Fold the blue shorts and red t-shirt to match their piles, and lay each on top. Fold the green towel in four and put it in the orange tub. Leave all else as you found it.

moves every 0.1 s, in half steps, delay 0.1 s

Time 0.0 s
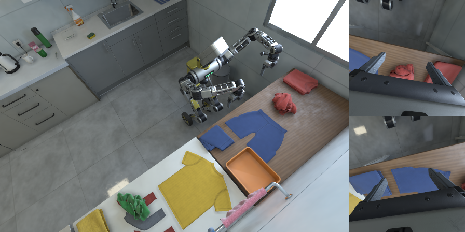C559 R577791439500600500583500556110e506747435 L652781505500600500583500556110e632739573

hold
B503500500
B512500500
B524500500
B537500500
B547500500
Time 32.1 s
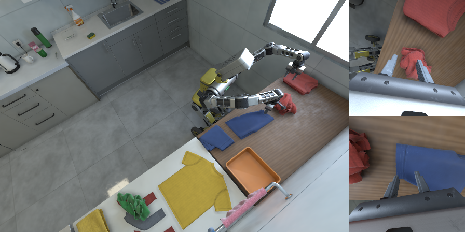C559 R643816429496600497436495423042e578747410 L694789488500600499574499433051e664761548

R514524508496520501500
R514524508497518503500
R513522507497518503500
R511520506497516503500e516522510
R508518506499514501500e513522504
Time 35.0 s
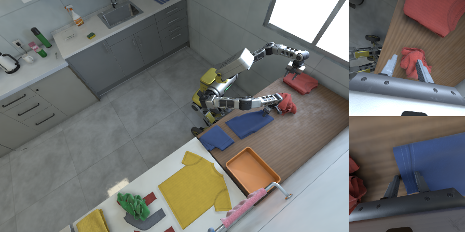C559 R648836432492600494417490445041e587760414 L694789489500600499574499433051e664761548

R496512499
R497510500
R497508500
hold
R497506500
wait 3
R497506500500500500494
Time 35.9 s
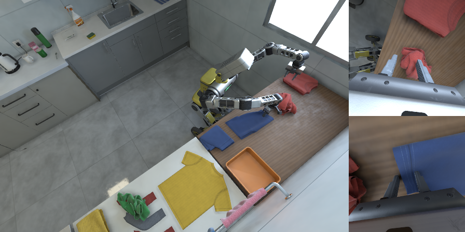C559 R648836431492599494417490445041e587760414 L694789488500600499574499433051e664761548

hold
R496506499500500500494
R496508499
R497506500503500500493
R496506499
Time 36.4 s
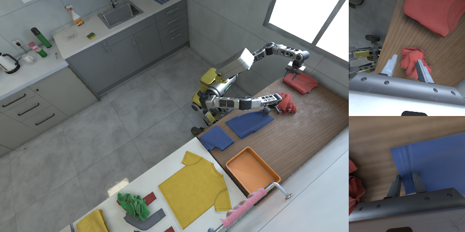C559 R647835431491599493417489445031e586759414 L694789488500600499574499433051e664761548

R496508499500498500495
R496508499
R494506497501500501494
R494506497
R494508497500500500494
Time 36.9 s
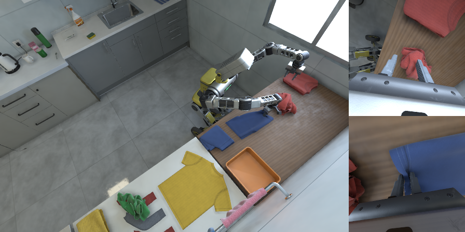C559 R646835431492599494418490444017e586759413 L694789488500600499574499433051e664761548

hold
R494506497501500501495
R494508497
R494508497
R493508496499500501500
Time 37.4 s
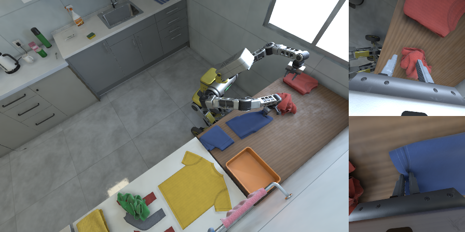C559 R646835430492600495417490445013e585758412 L694789488500600499574499433051e664761548

R493508496499500501494
R494506497
R494506497
R494508497
hold
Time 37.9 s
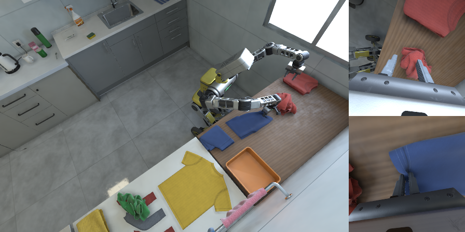C559 R645835430492599494417490445012e584758411 L694789488500600499574499433051e664761548

hold
R497506500
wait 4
R501504501
R504500504
R510496507
R513492510
